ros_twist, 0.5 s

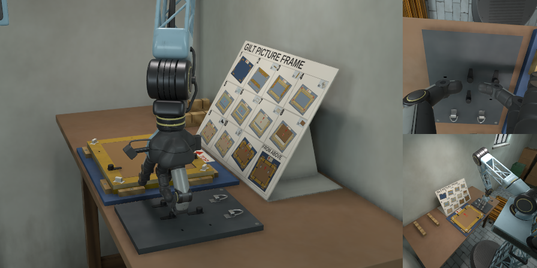R 441 -336 29, 0 0 -100, 8 100 0, 29, tips 0 -27 158, 30 125 157, 0 25 160, -30 124 157. Base. Camera 26 -1308 538, 42 85 -31, 90 -45 0

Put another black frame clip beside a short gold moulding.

twist: {linear: {x: 0.000, y: 0.001, z: -0.046}, angular: {x: -0.01, y: 0.01, z: -0.03}}
gripper: {position: 0.029}
thumb: {thumb_x: 0.000, thumb_y: 0.000, thumb_z: 0.000}
index: {index_x: 0.000, index_y: 0.000, index_z: 0.000}
middle: {middle_x: 0.000, middle_y: 0.000, middle_z: 0.000}
ring: {ring_x: 0.000, ring_y: 0.000, ring_z: 0.000}
cmd_vel: {linear: {x: 0.000, y: 0.000}, angular: {z: 0.000}}
